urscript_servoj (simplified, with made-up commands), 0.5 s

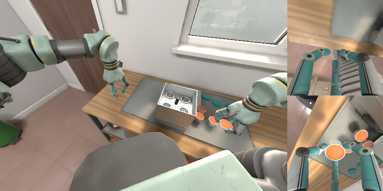R joints 94 112 -88 140 -126 115 -158, 195 -466 866, 1 0 -100, 85 -53 1, 47, tips 0 -31 146, 28 16 146, -28 16 146. L joints 107 12 -100 88 -105 102 -47, 498 3 933, -1 1 -100, 2 -100 -1, 31, tips 0 23 146, 21 -12 147, -20 -12 146. Torso joints 262. Base. Camera 101 -25 1298, 66 -19 -73, -28 -96 0
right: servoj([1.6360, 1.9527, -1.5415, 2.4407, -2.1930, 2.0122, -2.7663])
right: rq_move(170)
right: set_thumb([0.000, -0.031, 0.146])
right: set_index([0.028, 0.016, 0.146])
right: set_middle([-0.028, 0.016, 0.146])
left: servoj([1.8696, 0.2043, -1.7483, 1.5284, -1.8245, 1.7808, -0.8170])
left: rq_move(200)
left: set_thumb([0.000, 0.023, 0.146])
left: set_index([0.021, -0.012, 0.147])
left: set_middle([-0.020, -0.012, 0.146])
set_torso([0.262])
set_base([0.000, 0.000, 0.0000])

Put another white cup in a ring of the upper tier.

right: servoj([1.7242, 1.5642, -1.2830, 2.4217, -2.1127, 2.3527, -2.9375])
right: rq_move(196)
right: set_thumb([0.000, -0.020, 0.142])
right: set_index([0.013, 0.008, 0.140])
right: set_middle([-0.012, 0.007, 0.140])
left: servoj([1.8701, 0.2055, -1.7473, 1.5313, -1.8248, 1.7803, -0.8149])
left: set_index([0.021, -0.012, 0.146])
left: set_middle([-0.020, -0.011, 0.146])
set_base([0.000, 0.000, 0.0003])
